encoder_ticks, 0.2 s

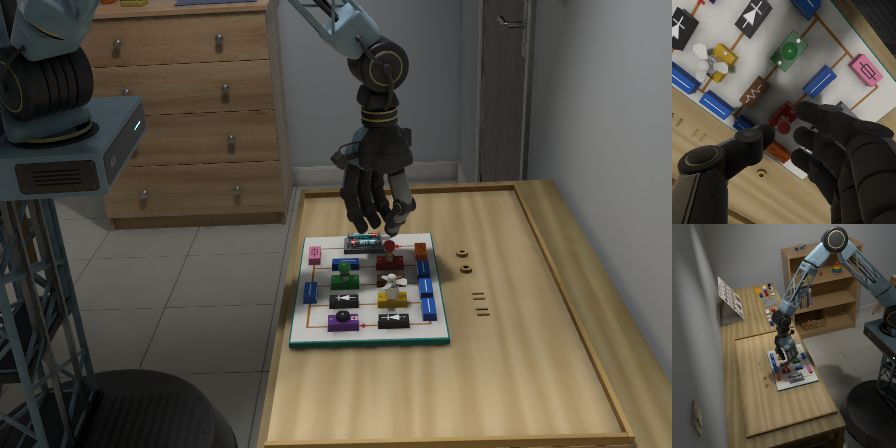R joints 42 40 35 111 -35 40 -112, 653 -156 122, 0 0 -100, -59 80 0, 20, tips 0 -22 176, 30 20 178, 0 21 178, -30 20 178. Torso joints 488. Base. Camera 578 -1379 708, -1 90 -43, 100 -2 -6
2522,2498,2443,3316,1652,2500,775,20,0,-22,176,30,20,178,0,21,178,-30,20,178,488,0,0,2048

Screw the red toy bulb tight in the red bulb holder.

2560,2529,2506,3310,1583,2526,546,19,0,-23,176,30,19,178,0,20,178,-30,20,178,488,0,0,2048
